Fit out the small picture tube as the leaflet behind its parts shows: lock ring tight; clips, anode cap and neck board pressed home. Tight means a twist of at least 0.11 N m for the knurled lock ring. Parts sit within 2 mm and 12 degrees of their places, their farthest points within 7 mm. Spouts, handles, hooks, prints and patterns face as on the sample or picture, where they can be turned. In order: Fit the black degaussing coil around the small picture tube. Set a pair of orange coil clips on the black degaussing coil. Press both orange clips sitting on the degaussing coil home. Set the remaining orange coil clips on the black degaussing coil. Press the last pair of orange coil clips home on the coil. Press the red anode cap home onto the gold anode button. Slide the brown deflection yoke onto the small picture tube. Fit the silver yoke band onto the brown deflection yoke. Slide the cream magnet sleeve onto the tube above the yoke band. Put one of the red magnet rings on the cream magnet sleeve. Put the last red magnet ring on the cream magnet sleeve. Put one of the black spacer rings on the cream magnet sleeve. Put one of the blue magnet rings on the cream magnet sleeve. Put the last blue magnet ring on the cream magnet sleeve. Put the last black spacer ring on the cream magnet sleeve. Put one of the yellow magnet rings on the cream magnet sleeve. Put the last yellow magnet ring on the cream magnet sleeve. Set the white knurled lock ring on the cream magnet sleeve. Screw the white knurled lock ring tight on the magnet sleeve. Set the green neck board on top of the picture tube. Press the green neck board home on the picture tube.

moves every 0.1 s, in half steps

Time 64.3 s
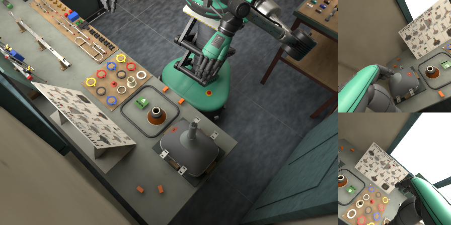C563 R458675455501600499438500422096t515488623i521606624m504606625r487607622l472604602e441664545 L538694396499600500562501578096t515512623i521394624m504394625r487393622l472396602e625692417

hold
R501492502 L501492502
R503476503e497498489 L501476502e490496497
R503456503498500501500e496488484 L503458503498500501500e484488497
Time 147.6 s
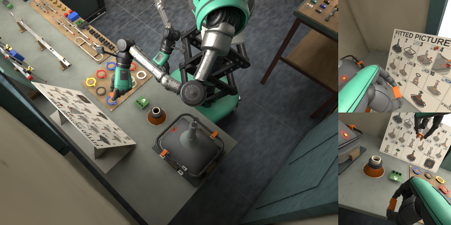C563 R494772434515597479420500440014t515527624i515567625m507545563r490542556l478542551e488727543 L440739393453588489476500597015t515474624i515434626m507455563r490458556l478458551e524711374

R493494517500508500500 L457478575499538502500
R493494517500508500500 L459480571501540502500e471498514
R493494519500510500500 L460482567502540501500e476494512
R491496518500510500500 L461480564500540500500e476494512
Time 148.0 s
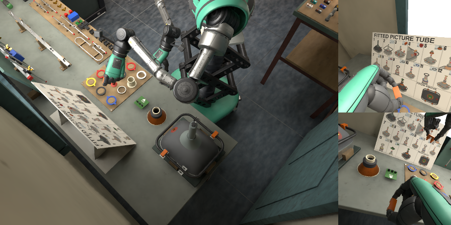C563 R493771437514597478417500444014t515527624i515567625m507545563r490542556l478542551e488728546 L432736406451587500500500600015t515474624i515434626m507455563r490458556l478458551e518711378

R491494518500508500500 L460482559500538500500
R493496519500508500500 L461486557502538501500
R491496518500508500500 L462484553501538502500
R493496519500508500500 L462484552501540502500
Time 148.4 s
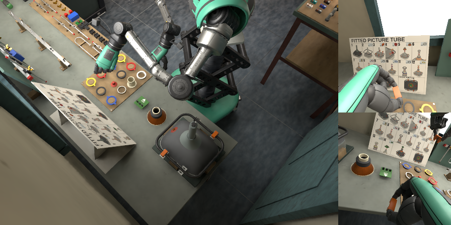C563 R491770440513596477414500449014t515527624i515567625m507545563r490542556l478542551e489728549 L424732419454588514527500596015t515474624i515434626m507455563r490458556l478458551e514711381

R493496519500508500500 L463486550500540500500
R493496519500508500500e498496514 L463488548500540500500
R493498519500510500500e497496512 L462488545501540502500
R493498519502510501500 L463490543502538501500
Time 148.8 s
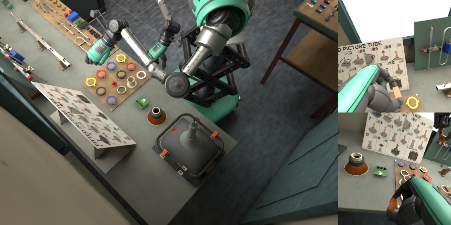C563 R489770445511596476410499456014t515527624i515567625m507545563r490542556l478542551e489728552 L416729431460587527556500583015t515474624i515434626m507455563r490458556l478458551e510710383

R493498519502508499500 L463490541502538501500
R491496518500508500500 L462490539499540502500e486488506
R493498517500508500500 L463492535499540502500
R496498515500506500500 L463490535502540501500
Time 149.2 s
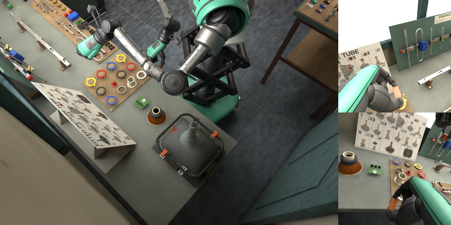C563 R487769448510597476408500461014t515527624i515567625m507545563r490542556l478542551e489728554 L408727440469587537577501564015t515474624i515434626m507455563r490458556l478458551e507708385

R496500515500506500500 L465492536502540501500
R494498515500506500500 L463492533502540501500
R494498513500506500500 L463494533500540500500
R495498511500506500500 L463492533499538502500
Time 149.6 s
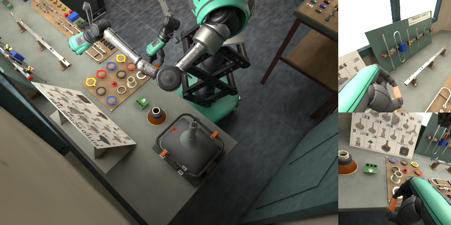C563 R486769451509597476406500465014t515527624i515567625m507545563r490542556l478542551e490728557 L401726447481587545592500539015t515474624i515434626m507455563r490458556l478458551e502706389

R497500510 L463494533499538502500
R497500510500504500500 L463494535502540501500
R498498508500504500500 L463492535502540501500
R496498507500504500500 L465492536500540500500
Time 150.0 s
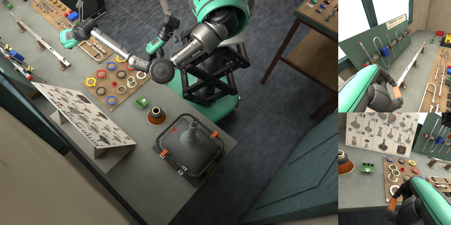C563 R485769453508597475405500468014t515527624i515567625m507545563r490542556l478542551e490728558 L394725455494587549599500512015t515474624i515434626m507455563r490458556l478458551e495704396

L463492533499540502500
R498500506500502500500 L463492533499538502500
L469494528499532502500
R499500504500502500500 L479496523499524502500
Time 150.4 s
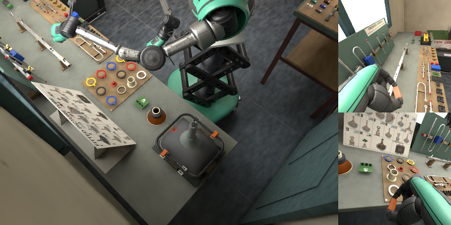C563 R485769454508597475405500469014t515527624i515567625m507545563r490542556l478542551e491728559 L387723461507587549599500485015t515474624i515434626m507455563r490458556l478458551e487699408

L488498511
L497498503500504500500
hold
Lt500487497r500499500
